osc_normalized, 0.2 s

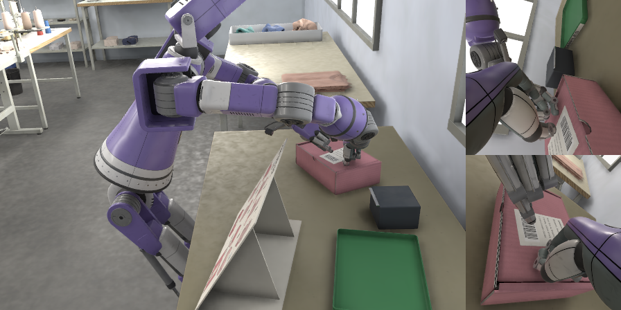R 573 -4 870, 0 5 -100, 8 100 5, 0, tips 28 62 104, 21 42 63, 6 40 64, -10 38 59. L 506 40 920, 71 1 -70, -28 92 -27, 14, tips 15 -26 124, 15 -66 126, 6 -44 74, -10 -40 66. Base. Camera 246 -1370 1579, -3 90 -43, 100 1 -5

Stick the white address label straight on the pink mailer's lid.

[0.000, 0.000, 0.000, 0.000, 0.000, 0.000, 1.00, 0.000, 0.000, 0.000, 0.000, 0.000, 0.000, 0.000, 0.000, 0.000, 0.000, 0.000, 0.000, 0.012, -0.030, -0.005, 0.157, -0.056, -0.123, 0.71, 0.000, 0.000, 0.000, 0.000, 0.000, 0.000, 0.000, 0.000, 0.000, 0.000, 0.000, 0.000, 0.000, 0.000, 0.000]
